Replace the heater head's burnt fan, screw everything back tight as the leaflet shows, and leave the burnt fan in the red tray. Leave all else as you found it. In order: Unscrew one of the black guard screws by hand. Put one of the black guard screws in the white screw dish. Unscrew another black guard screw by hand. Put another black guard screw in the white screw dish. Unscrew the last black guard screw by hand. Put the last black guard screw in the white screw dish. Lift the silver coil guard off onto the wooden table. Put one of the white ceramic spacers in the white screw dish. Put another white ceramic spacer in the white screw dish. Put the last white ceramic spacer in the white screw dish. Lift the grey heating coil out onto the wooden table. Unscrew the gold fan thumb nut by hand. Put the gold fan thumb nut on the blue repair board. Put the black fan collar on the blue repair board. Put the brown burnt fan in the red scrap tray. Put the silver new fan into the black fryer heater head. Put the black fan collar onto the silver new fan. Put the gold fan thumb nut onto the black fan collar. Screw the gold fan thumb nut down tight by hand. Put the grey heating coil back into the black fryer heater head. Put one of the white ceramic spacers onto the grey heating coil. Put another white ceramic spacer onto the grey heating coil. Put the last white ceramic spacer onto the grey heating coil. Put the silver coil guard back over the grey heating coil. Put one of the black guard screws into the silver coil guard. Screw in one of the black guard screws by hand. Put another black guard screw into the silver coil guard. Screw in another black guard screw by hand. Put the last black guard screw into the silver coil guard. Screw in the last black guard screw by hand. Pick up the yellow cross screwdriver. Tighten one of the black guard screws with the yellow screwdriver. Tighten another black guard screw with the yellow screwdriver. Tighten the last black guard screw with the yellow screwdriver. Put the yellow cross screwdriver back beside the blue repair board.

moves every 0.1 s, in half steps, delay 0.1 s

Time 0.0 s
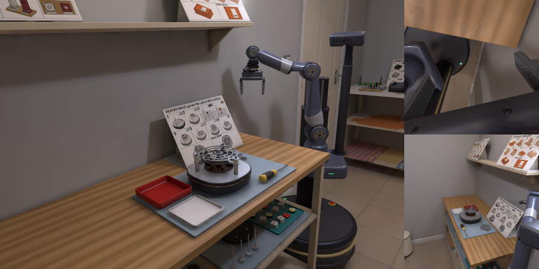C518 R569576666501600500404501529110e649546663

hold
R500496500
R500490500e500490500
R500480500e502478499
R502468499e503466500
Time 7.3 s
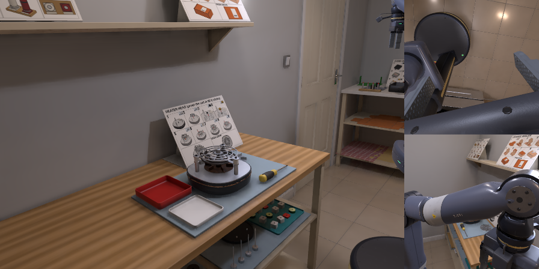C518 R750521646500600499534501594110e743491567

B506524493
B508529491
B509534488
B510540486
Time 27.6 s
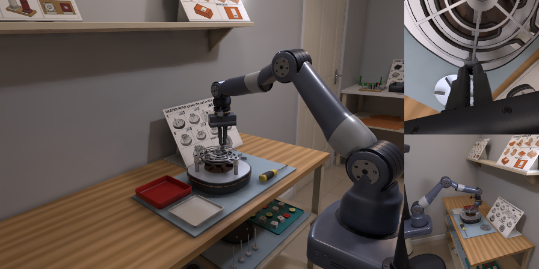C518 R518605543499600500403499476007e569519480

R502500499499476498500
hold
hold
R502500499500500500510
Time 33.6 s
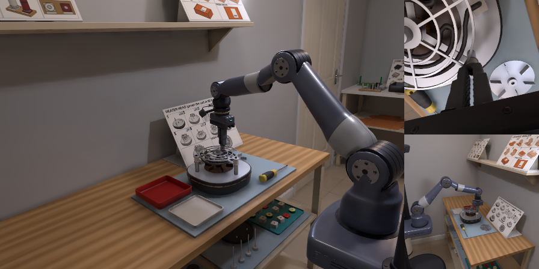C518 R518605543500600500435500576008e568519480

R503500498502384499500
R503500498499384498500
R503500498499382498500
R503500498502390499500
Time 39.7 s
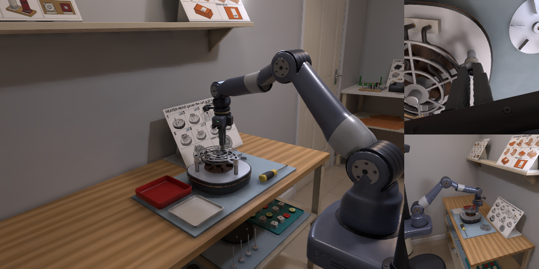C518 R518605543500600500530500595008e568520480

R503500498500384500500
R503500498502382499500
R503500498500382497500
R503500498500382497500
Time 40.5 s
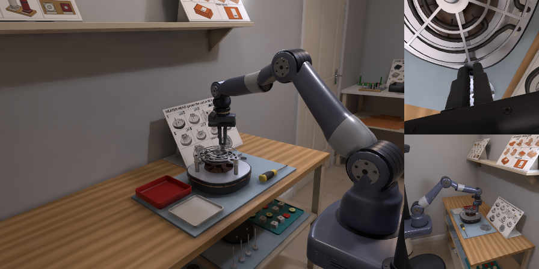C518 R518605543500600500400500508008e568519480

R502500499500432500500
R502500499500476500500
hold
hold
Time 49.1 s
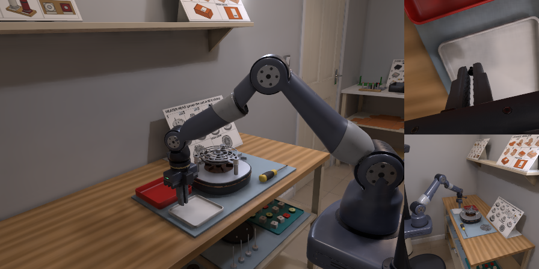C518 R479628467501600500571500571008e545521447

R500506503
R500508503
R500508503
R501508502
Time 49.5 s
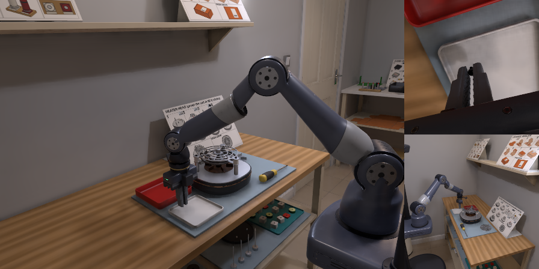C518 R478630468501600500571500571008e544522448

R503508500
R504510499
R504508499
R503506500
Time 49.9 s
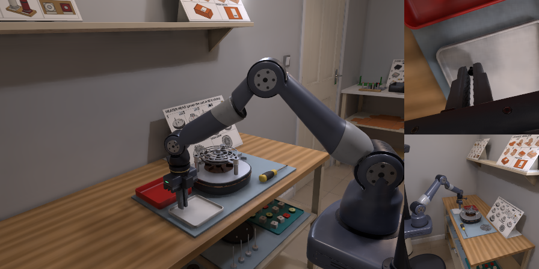C518 R478632468501600500571500571008e543523448

R503504500
R500504500
R502504499
R503502500
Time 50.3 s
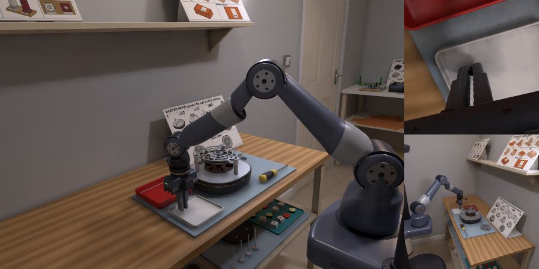C518 R478634468501600500571500571008e543523448

R503502500
R503502500
R503498500
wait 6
R503498500500500500510
hold
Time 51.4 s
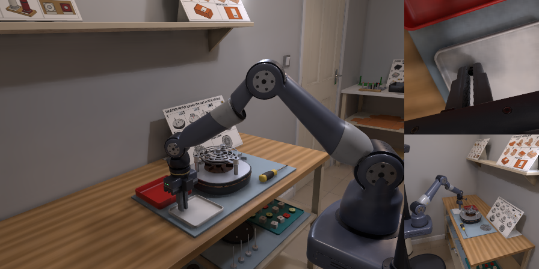C518 R478634468501600500571500571008e543524448

hold
hold
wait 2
R502492499
R503484500
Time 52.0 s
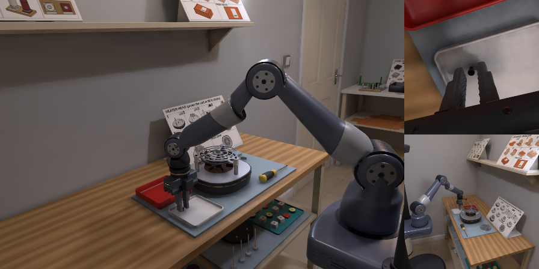C518 R478634468501600500571500571018e543524448

R503472500501502502500
R504464505501508502500
R506456511500520500500
R508450521498536501500
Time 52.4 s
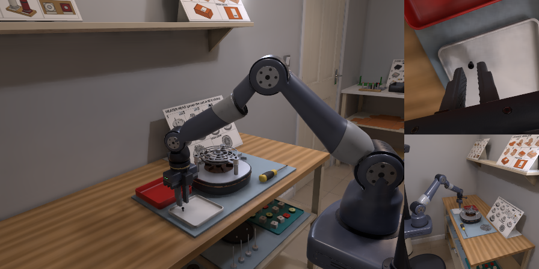C518 R478628468500600500574500567018e545521448

R512448533498558501500
R515452544500574500500
R516454551500588500500
R515454554498598501500
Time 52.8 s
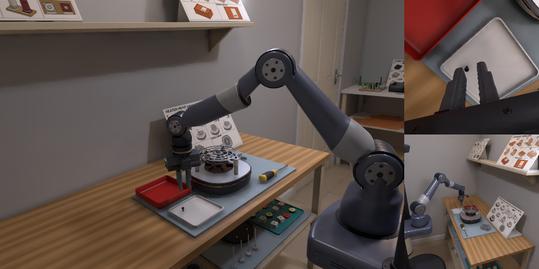C518 R481617476500600500597500526018e549517450

R516454558498602501500
R518456557500600500500
R518456557500600500500
R518458557500600500500
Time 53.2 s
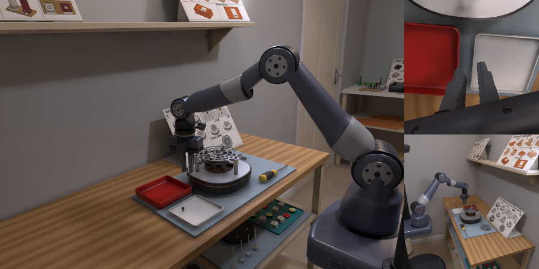C518 R483608489500600500587500451018e553515455

R517462560500600500500
R518466561500600500500
R519472563500600500500
R519476563500596500500
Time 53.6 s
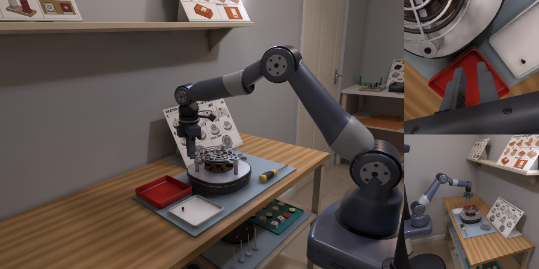C518 R487600502500600500529500404018e556515460

R518482557500586500500
R514486545501568502500
R510490533501548502500
R508492521500532500500
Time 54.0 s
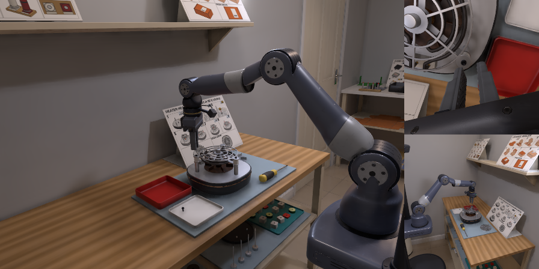C518 R489596514500600500471500404018e557518466

R504496509500516500500
hold
hold
hold
hold
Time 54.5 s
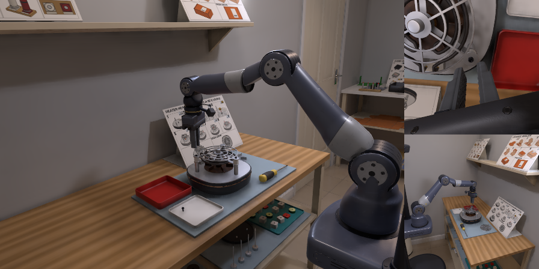C518 R490596516500600500461500408018e557519467

hold
R503498498
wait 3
R502504499
R503512500
R504520499
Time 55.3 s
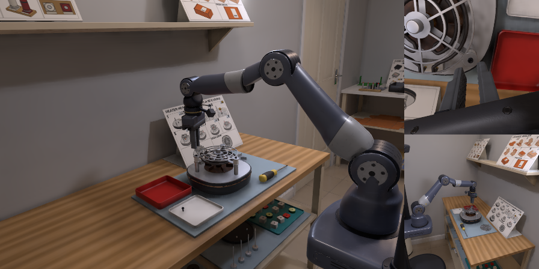C518 R490597515500600500461500408018e557519467

R504526499
R503528500
R503526500
R503518500
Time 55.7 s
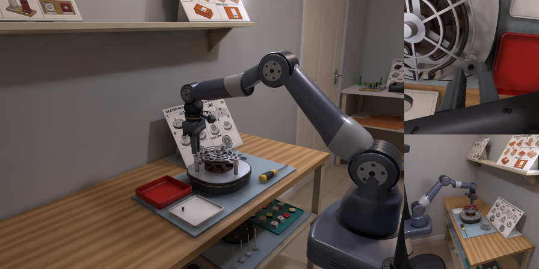C518 R490603516500600500461500408018e556520468

R503510500
R503504500
hold
R502500499500500500482
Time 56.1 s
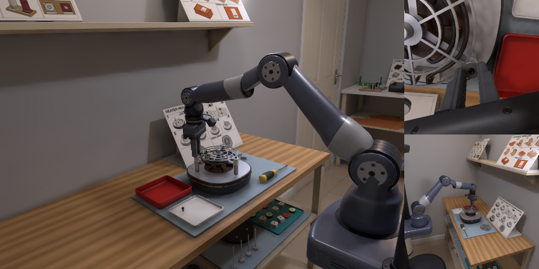C518 R490605516500600500461500408018e556520468

hold
hold
hold
hold
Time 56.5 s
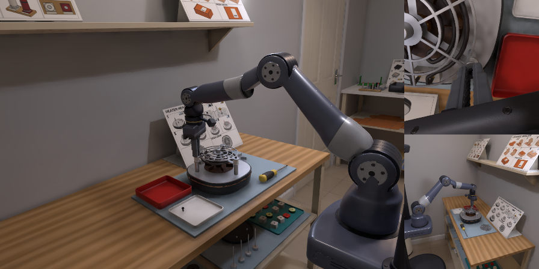C518 R490605516500600500461500408007e555521468

hold
R503496498500450500500
R503496498502400499500
R503496498502382499500
R503496498500380500500
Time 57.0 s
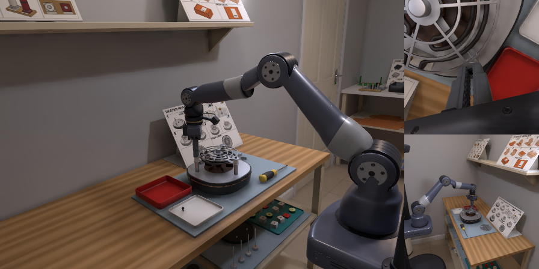C518 R490605516500600501507501400007e556520468

R503498498499382498500
R503498498500384497500
R503498498502380499500
R503498498500380500500
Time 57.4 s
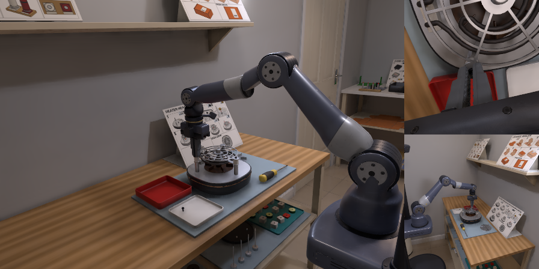C518 R490605516500600501582500443007e556520468

R503498498499380498500
R503498498500382497500
R503498498502382499500
R503498498500382500500
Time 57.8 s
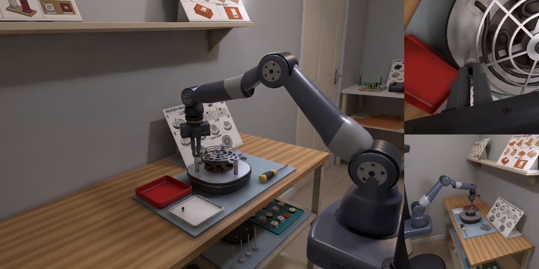C518 R490605516500600501596500529007e556520468

R503498498499380498500
R503498498500380497500
R503498498500382497500
R503498498502380499500
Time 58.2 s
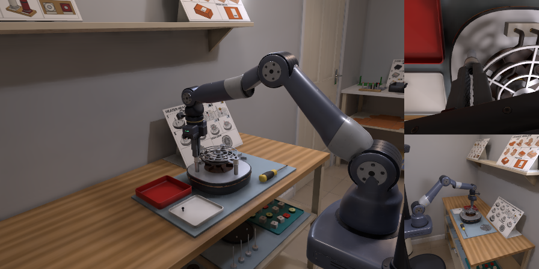C518 R490605516499600500537500593007e556520468

R503498498500380500500
R503498498499380498500
R503498498500380497500
R503498498502382499500
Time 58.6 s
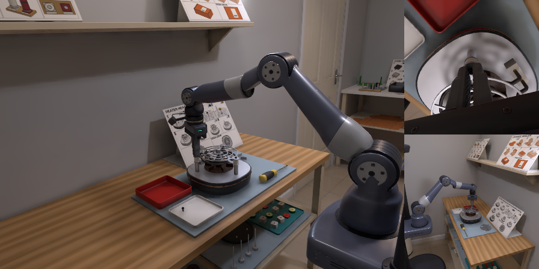C518 R490605516500600499451500587007e556520468

R503498498500382500500
R503498498500382500500
R503498498502380499500
R503498498502382499500
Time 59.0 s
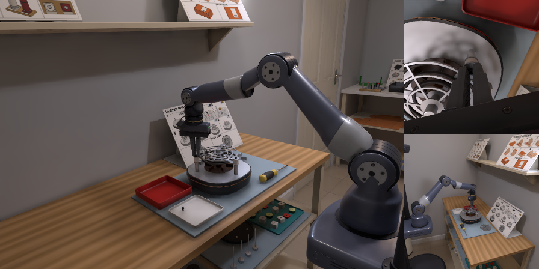C518 R490605516500600500401500516007e556520468

R503498498500382500500
R503498498499390498500
R503498498499430498500
R503498498500476500500
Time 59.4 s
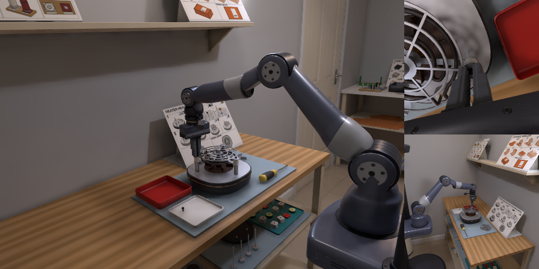C518 R490605516500600500421500439007e556520468

R503498498500494500500
hold
hold
R503498498500500500510
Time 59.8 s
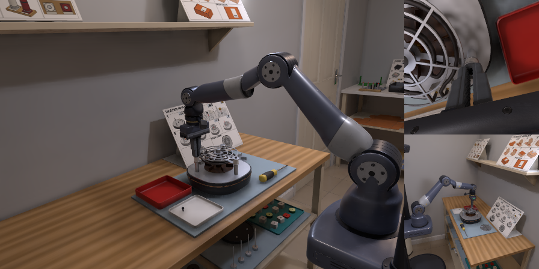C518 R490605516500600500424500435007e556520468

R503498498500500500508
hold
hold
R503500500500508500500
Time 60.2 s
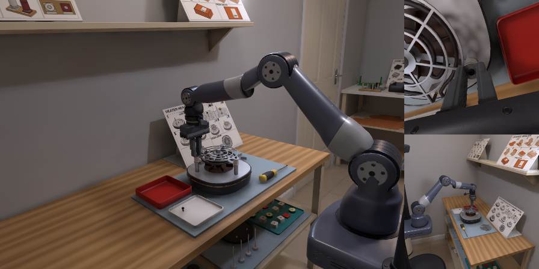C518 R490605516500600500424500434015e556520468

R503498500500550500500
R503498500498596501500
R502498499498614501500
R502498499498618501500
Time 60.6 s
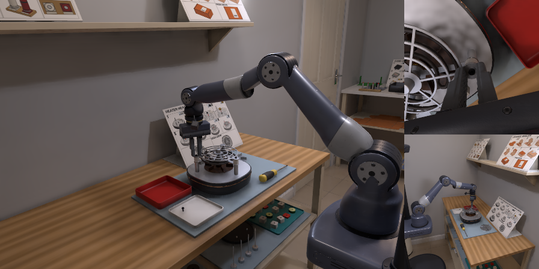C518 R490605516500600500403500478015e555521468

R502498499500616500500
R504498499500618500500
R503498498500618500500
R502498499500618503500
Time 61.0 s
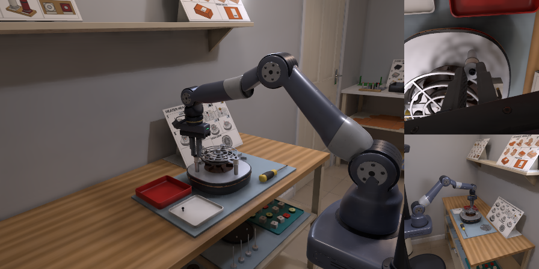C518 R490605516500600500422501562015e555521468

R502498499500616503500
R503498500498616501500
R503498500498618501500
R503498500500618500500
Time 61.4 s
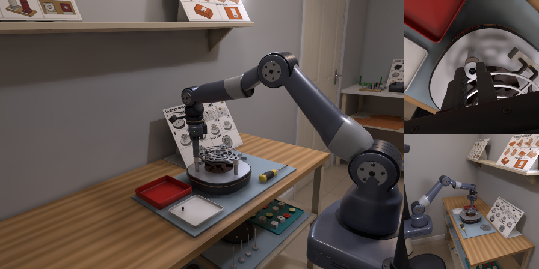C518 R490605516499600500499500600015e556520468

R504498499500618500500
R502498499498618501500
R502498499498618501500
R503498500498618501500
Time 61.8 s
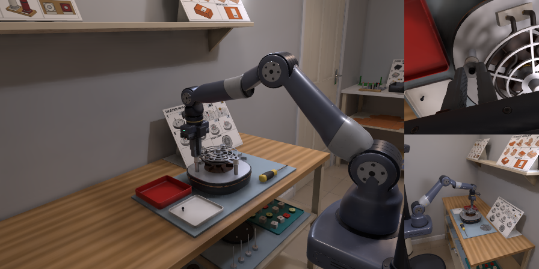C518 R490605516500600500578500562015e556520468

R504498499498616501500
R503498498501618502500
R502498499501618502500
R502498499498618501500
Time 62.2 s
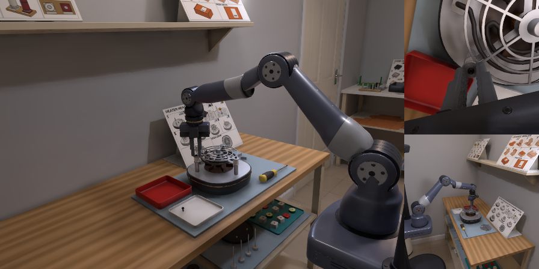C518 R490605515500600501598500478015e556520468

R503498500498618501500
R503498500500618500500
R502498499501618502500
R502498499500618503500
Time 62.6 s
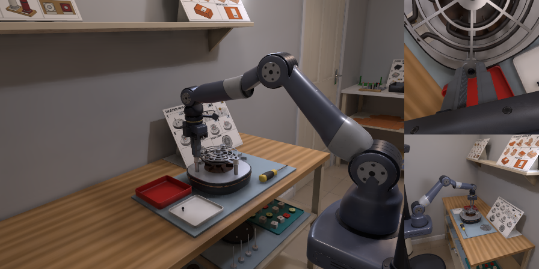C518 R490605516501600500544500410015e555521468

R504498499498616501500
R504498499498610501485
R502500499500570500500
hold
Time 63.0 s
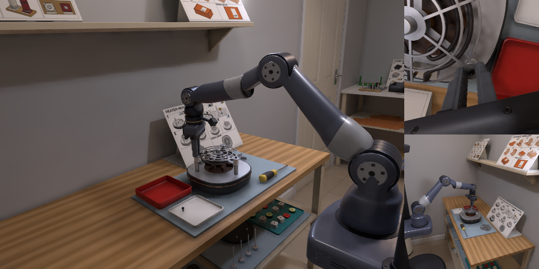C518 R490605516500600500464500407010e556520468

hold
R502498499500492500500
R502498499500450500500
R502498499500406500500
